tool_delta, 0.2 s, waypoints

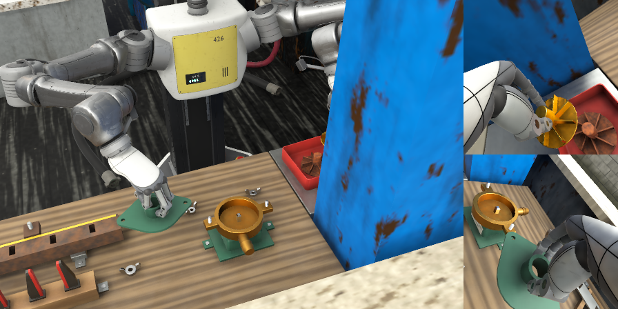R -187 757 699, 0 100 0, 80 0 -60, 35, tips 14 24 134, 26 75 135, 7 75 135, -11 47 60. L 274 770 973, 0 100 0, -45 -1 89, 7, tips 16 -35 134, 18 -68 135, 7 -48 69, -11 -45 61. Base. Camera 913, -1 66 75, 100 2 0

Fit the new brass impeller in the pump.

R500500498500500500486t503536488i498481494m499483494r499499500 L558501495501499498493t503467486i505532485m500499499r500498499 B500500500
